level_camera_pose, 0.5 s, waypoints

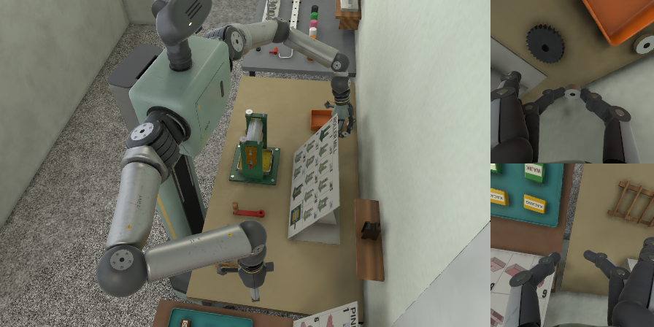R -26 1079 398, 0 100 0, -11 0 99, 36, tips 0 -28 145, 23 102 129, 0 26 147, -23 102 129. L 377 1198 1102, 18 94 -30, 81 4 59, 20, tips 0 21 144, 23 -83 143, 0 -17 146, -23 -90 140. Base. Camera 1277, -4 78 62, 100 5 0
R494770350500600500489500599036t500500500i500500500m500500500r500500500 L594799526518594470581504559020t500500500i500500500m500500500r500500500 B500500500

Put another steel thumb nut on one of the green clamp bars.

Rt500500499m500500499 L589785536517594469558516580006t500488496i500501500m500518492r500507503
